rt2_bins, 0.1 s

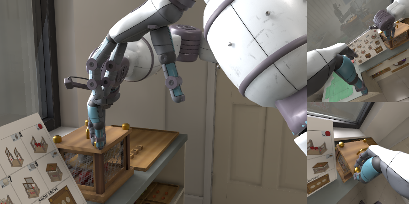R 697 231 187, -3 4 -100, 51 -86 -5, 17, tips 21 39 153, 33 78 154, 8 76 154. L 459 547 410, 0 1 -100, -100 2 0, 119, tips 21 14 152, 30 -130 154, 6 -130 154. Base. Camera 230 1171 543, 30 -93 -23, -95 -31 0

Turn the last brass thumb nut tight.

0 128 129 128 129 128 102 250 128 127 128 128 128 128 128 128 128 128 128 128 128 128 128 0 128 128 128 128 128 128 128 128 128 128 128 128
